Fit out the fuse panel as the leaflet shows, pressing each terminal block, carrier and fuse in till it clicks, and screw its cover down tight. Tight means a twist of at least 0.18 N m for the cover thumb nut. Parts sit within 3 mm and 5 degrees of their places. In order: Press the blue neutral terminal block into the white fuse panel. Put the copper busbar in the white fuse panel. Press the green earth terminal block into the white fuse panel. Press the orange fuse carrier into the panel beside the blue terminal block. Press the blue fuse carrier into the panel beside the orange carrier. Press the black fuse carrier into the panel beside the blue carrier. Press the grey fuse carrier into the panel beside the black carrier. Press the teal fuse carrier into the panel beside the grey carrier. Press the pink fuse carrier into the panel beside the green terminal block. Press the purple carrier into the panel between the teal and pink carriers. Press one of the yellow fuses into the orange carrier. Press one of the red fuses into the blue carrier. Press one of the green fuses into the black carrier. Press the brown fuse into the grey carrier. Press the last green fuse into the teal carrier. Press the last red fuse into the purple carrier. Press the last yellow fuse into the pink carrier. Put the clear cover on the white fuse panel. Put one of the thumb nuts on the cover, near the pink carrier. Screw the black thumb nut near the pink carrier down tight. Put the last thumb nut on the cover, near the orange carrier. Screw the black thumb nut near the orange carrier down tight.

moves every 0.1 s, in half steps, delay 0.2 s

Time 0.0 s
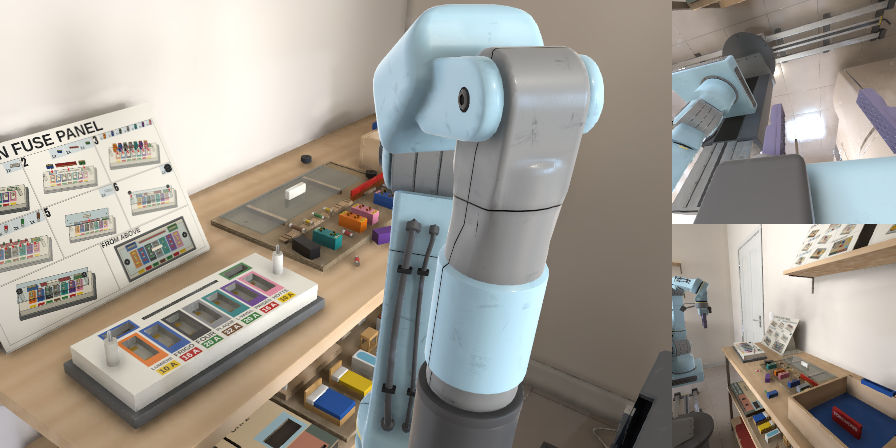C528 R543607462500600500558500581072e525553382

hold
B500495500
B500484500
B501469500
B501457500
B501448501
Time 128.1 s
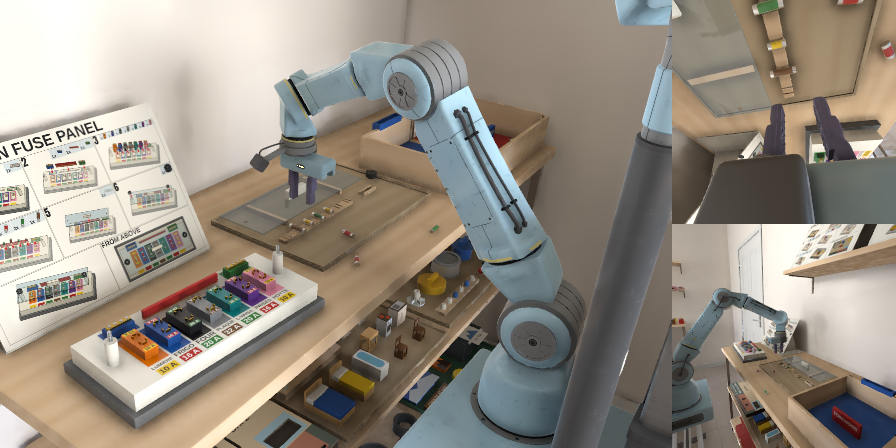C528 R489652558500600500583500445030e535573497

R505544512
R499526502500500500500
hold
hold
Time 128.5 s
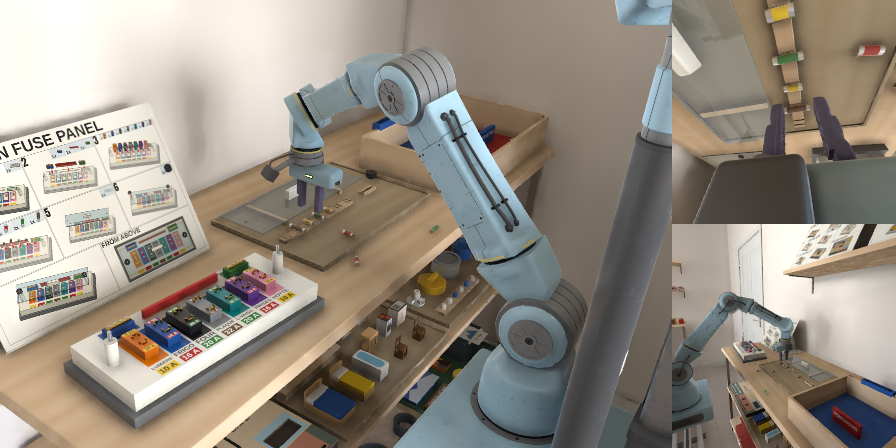C528 R491662563500600500583500445030e532576501

hold
R502510501
R501522502500502500500
R499526502
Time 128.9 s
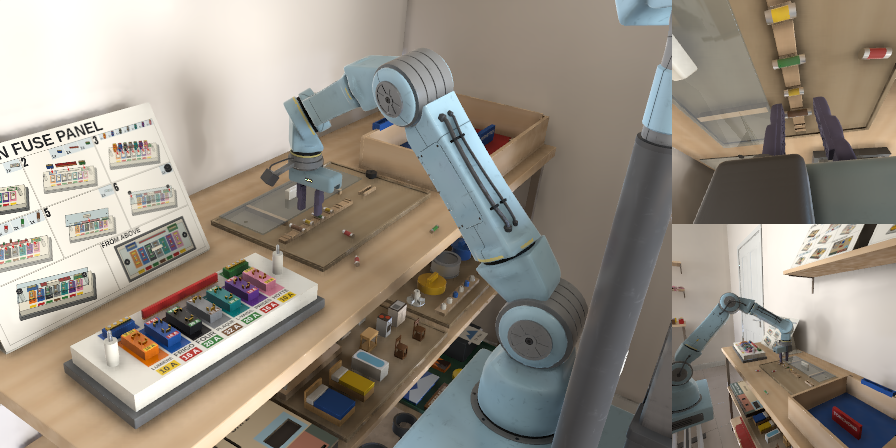C528 R491662563500600500583500445030e532576501

R500524500
R502514499
R502506499
R501502498
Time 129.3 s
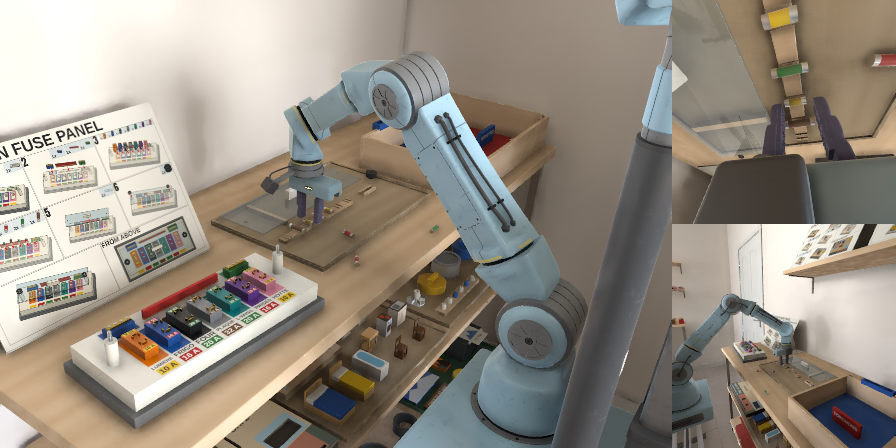C528 R491668563500600500583500444030e531578503

hold
hold
R500500500500500500470
hold
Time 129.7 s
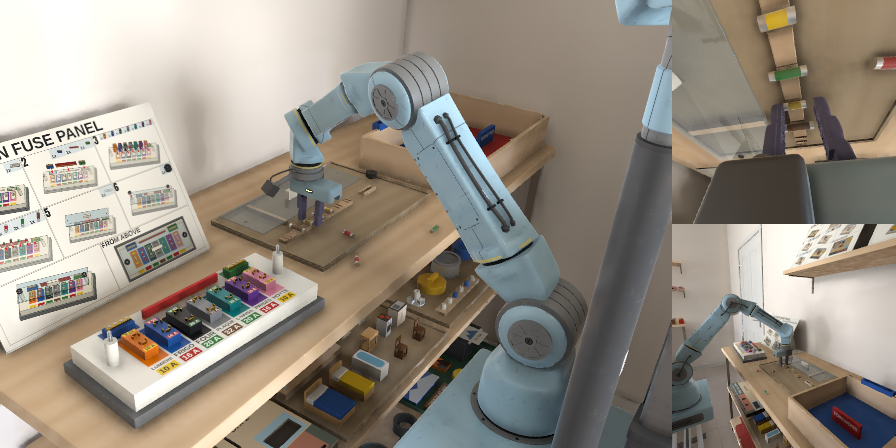C528 R491668563500600500583500444030e531578502

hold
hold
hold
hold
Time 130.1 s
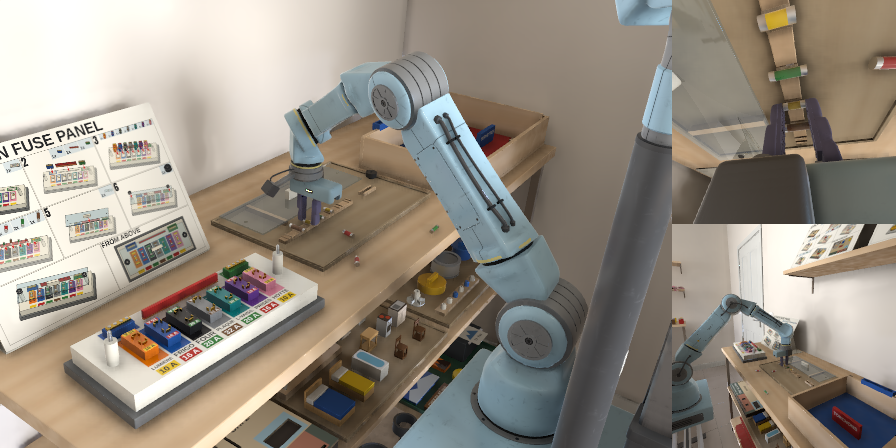C528 R491668563500600500583500444022e531578502

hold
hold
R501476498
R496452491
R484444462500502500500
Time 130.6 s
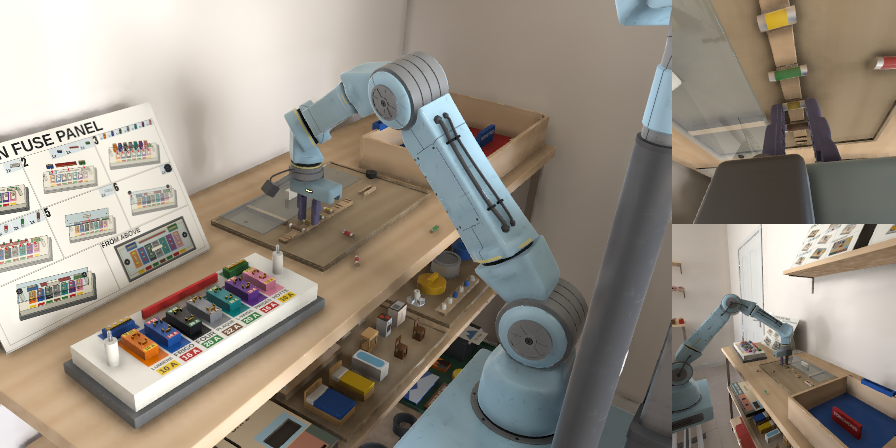C528 R491667563500600500583500444021e531577502

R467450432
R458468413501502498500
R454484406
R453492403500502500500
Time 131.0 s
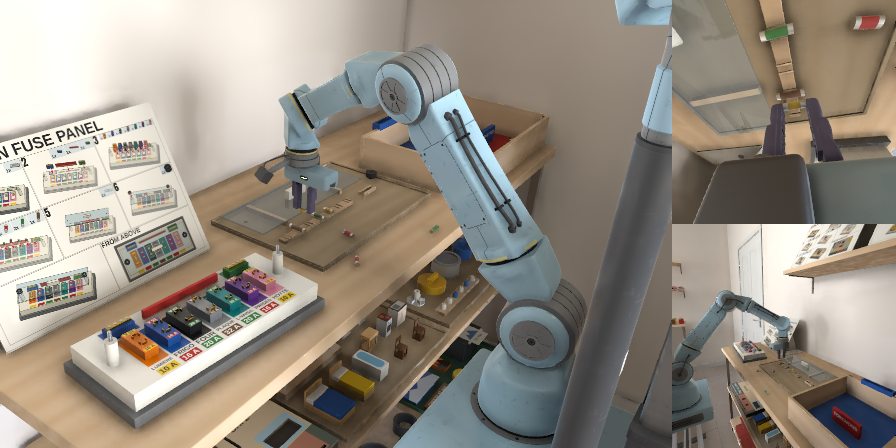C528 R486656553500600500582500443023e533572492

R451490401
R453490401
R453492401498502499500
R453492401
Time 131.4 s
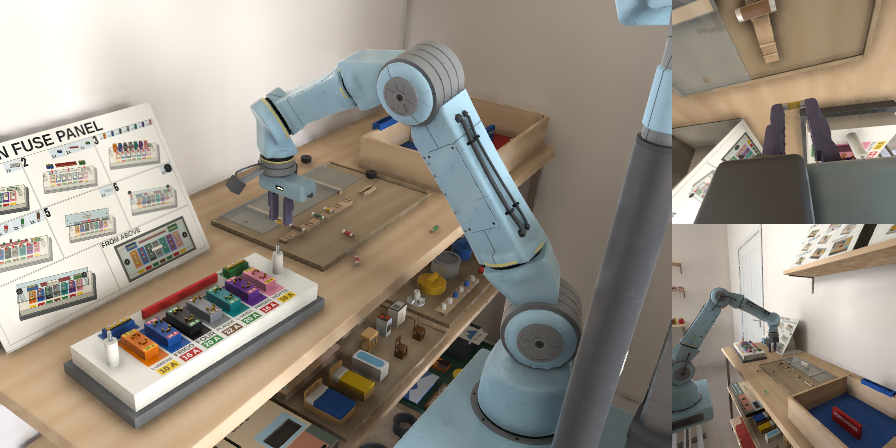C528 R476654531500600501582500442022e532569480

R453492403500502500500
R453492403
R451490403500502500500
R451490401
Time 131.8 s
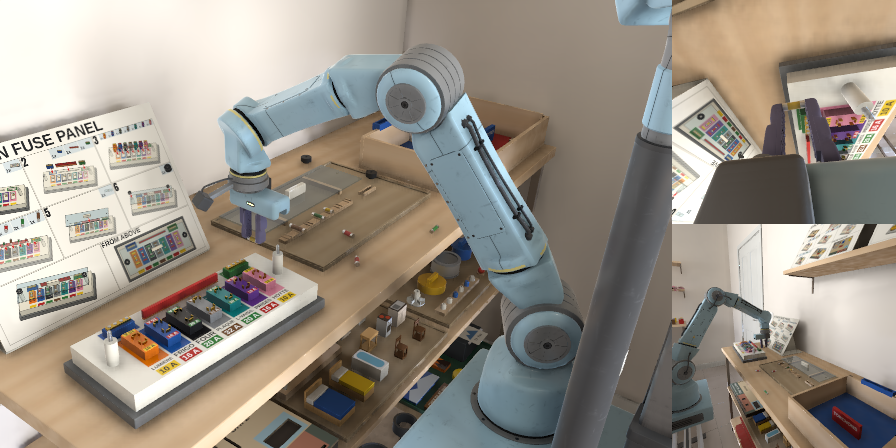C528 R465652510500600500581500441021e530569470

R455492404499502502500
R453492403
R453492403500502500500
R453492403
